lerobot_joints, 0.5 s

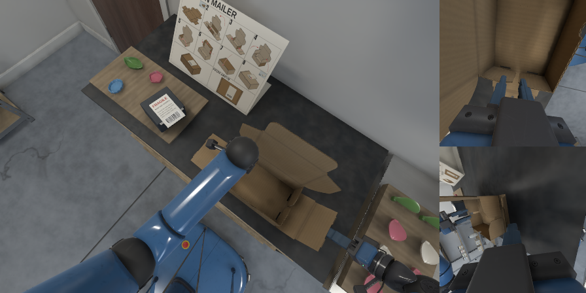R joints 17 9 78 45 -94 -19, 493 -181 76, 10 70 -70, 7 -71 -70, 0. L joints -7 4 96 -2 -91 -83, 488 171 76, 15 1 -99, -99 1 -15, 29. Torso joints 845. Base. Camera 308 146 726, 28 16 -95, 61 -79 5
{"right_j1.pos": 17.3, "right_j2.pos": 9.3, "right_j3.pos": 77.6, "right_j4.pos": 44.6, "right_j5.pos": -94.3, "right_j6.pos": -18.5, "right_grip.pos": 0, "left_j1.pos": -7.0, "left_j2.pos": 3.8, "left_j3.pos": 95.8, "left_j4.pos": -1.6, "left_j5.pos": -91.4, "left_j6.pos": -83.4, "left_grip.pos": 30, "t1.pos": 845.0, "forward.pos": 0.0, "left.pos": 0.0, "turn_left.pos": 0.0}

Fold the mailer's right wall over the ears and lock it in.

{"right_j1.pos": 17.3, "right_j2.pos": 9.8, "right_j3.pos": 76.0, "right_j4.pos": 47.0, "right_j5.pos": -94.4, "right_j6.pos": -18.7, "right_grip.pos": 43, "left_j1.pos": -6.8, "left_j2.pos": 4.2, "left_j3.pos": 93.9, "left_j4.pos": -1.3, "left_j5.pos": -90.7, "left_j6.pos": -83.4, "left_grip.pos": 32, "t1.pos": 844.4, "forward.pos": 0.1, "left.pos": -0.1, "turn_left.pos": 0.0}
